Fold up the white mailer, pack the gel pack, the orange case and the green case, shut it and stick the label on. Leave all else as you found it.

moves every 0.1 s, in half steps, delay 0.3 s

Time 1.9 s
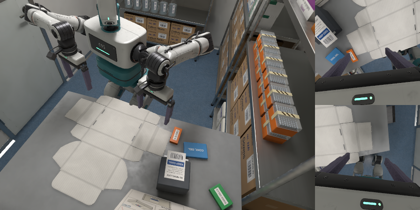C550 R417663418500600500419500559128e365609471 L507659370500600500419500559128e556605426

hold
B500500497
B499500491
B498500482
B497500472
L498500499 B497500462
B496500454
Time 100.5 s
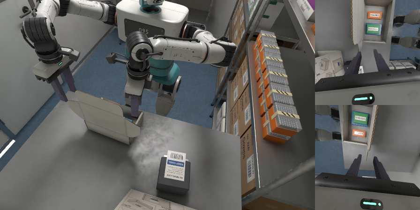C550 R424637373500600502465502406043e407581444 L490636357497600501521499598045e561588386

R502498501 L499500497
hold
L498500499497500501500
hold
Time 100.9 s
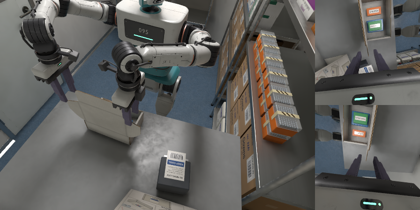C550 R424637373501600502465503407043e407581444 L487637349501600503535496594045e548589386

R501516503500500500496 L500516500500500500494
R502544504 L501544503
R501562503500500500475 L501564503500500500473
R501564503 L502566501
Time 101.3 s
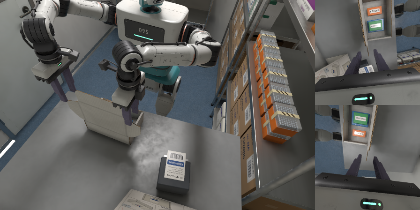C550 R424637373501600502465502406043e407581444 L487637349501600502535498594045e548589386

R501548503500502500479e490512501 L503548502500500500481
R501522503500504500500 L501522503500496500500
R502506504500510500500 L501506503501490498500e501494503
R502506504500518500500 L501506506501482498500
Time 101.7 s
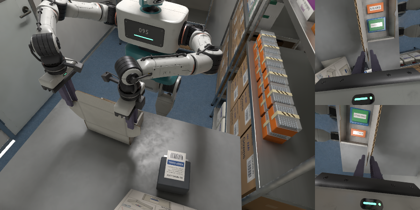C550 R425650374501600503465503407008e403586444 L487650350501600502535498594009e551594384

R504506508502530501500 L502506508501468498500
R508506510502544501500 L501506513501456498500
R511506512502556501500 L502506516500446500500
R513506513502562501500e499486509 L499506519498438499500
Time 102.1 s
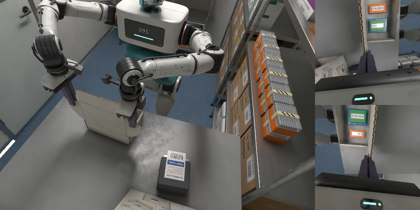C550 R425651374501600502455502411002e403585445 L488650351501600502525498597002e553594383

R516506513500566500500e501480510 L497506519500434500500
R517506511499566502500 L496506521500434500500
R518506512496566502500 L494506523496434502500e512488503
R521508512493566500500 L493508524495434504500e516484506
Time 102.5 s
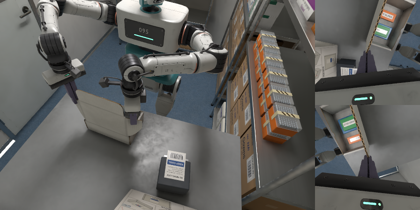C550 R427651377500600501423501436002e401583447 L488650354500600500484500599002e555594384

R521508512490566501500 L491508525494434506500
R522510510488564499500e501472520 L491510525493436507500
R522510510486562500500e503470521 L491510525489440509500
R521512512482558498500e503470524 L491512525488444511500
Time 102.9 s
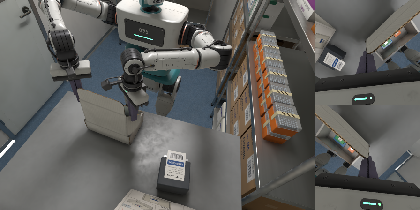C550 R431651380498600496402498480002e401578450 L487651359498600496439502580002e559591384

R521514512479550498500 L492514523486450514500
R518514512478542500500 L493514522484460516500
R514516514476530501500 L498516521481472514500
R509520518472516505500 L503520521477484513500
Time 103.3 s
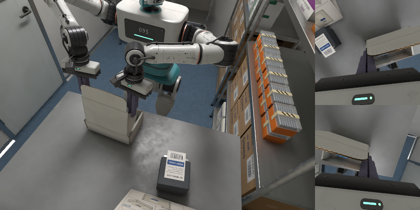C550 R436652383494599484403498524002e401571455 L485652364494599484411502546002e563588386

R507522522472506510500e499482523 L504524522472494513500
R507526522471502512500e494494513 L506526523469498513500
R507528522469500510500e494502501 L507528522468498512500
R509528523469500510500e505504489 L510528521468500512500
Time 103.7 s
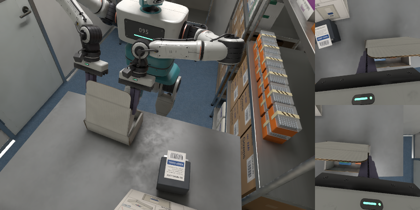C550 R439656387487593466409502541002e402565462 L485655369487593466405498530002e568586387

R508526520472502510500 L508528520471500512500
R506524516474502509500 L506526516474498509500
R505518511481500507514 L502518511481500507500
L501510506
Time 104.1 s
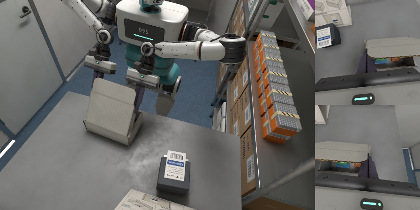C550 R440661392478580444409504540002e402564463 L487661374478580444405496531002e570586387

hold
R503500499501500498500
hold
R500500500
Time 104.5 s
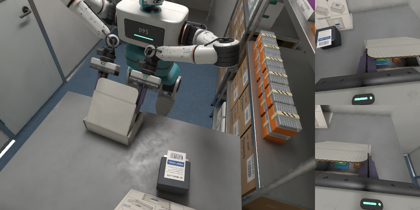C550 R441664393475571435408504540002e406566457 L488664375475572435405495531002e566588386

R501494506502500494500
R505480518504500483500
R506476523508500474500
R507480519509500468500
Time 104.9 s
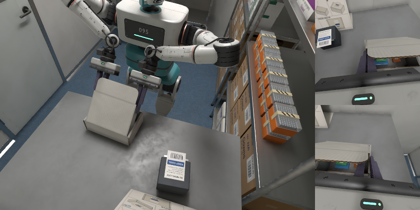C550 R441664393476572435408505540016e406566457 L488664375475572435405495531002e566588386

R501486513509500465500e424536567
R497490512509498465500e417558567 Le498494503
R491494511509498465500e421570568
R487496508507500464500e434568566
